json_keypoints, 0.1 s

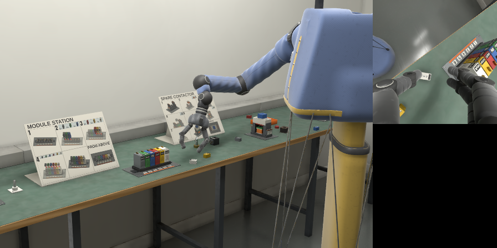R 630 -105 93, 24 35 -91, 96 2 27, 60, tips 0 -42 177, 15 40 178, -15 40 178. Base. Camera 532 2335 853, 5 -97 -25, -100 -5 1
{"arm": {"points": [600.9, -147.2, 201.6, 591.5, -106.4, 82.3, 668.2, -104.5, 103.5], "thumb": [0.0, -42.1, 176.8], "index": [15.2, 39.8, 178.4], "middle": [-15.2, 40.2, 178.0]}, "base": [0.0, 0.0, 0.000]}

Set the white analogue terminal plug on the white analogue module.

{"arm": {"points": [604.3, -151.9, 184.5, 580.6, -110.9, 67.2, 658.8, -102.5, 81.6], "thumb": [0.0, -42.3, 176.9], "index": [15.2, 40.2, 178.4], "middle": [-15.2, 40.9, 178.5]}}
